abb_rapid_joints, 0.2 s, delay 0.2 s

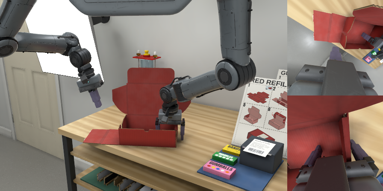R joints 2 11 -39 76 -11 -64 52, 368 -96 16, 15 0 -99, -4 -100 -1, 94. L joints 15 45 -40 102 -73 -30 113, 347 209 168, -1 -30 -96, -4 -95 30, 0. Torso joints 685. Base. Camera -851 -106 588, 95 10 -30, 9 -100 -2
T_ROB_R: MoveAbsJ [1.7,11.4,-38.9,76.3,-10.6,-63.6,51.8], vmax, fine, tool0;
T_ROB_R: g_MoveTo 93.5;
T_ROB_L: MoveAbsJ [14.9,45.4,-39.9,102.3,-72.9,-30.1,112.8], vmax, fine, tool0;
T_ROB_L: g_MoveTo 0.0;
Set_torso [684.8];
Set_base [0.0,0.0,0.0];

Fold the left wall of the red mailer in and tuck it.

T_ROB_R: MoveAbsJ [2.8,11.6,-42.0,74.3,-7.9,-63.9,52.0], vmax, fine, tool0;
T_ROB_R: g_MoveTo 93.7;
T_ROB_L: MoveAbsJ [25.6,50.0,-53.8,105.9,-78.3,-37.8,125.3], vmax, fine, tool0;
Set_torso [683.5];
Set_base [0.0,0.1,0.0];
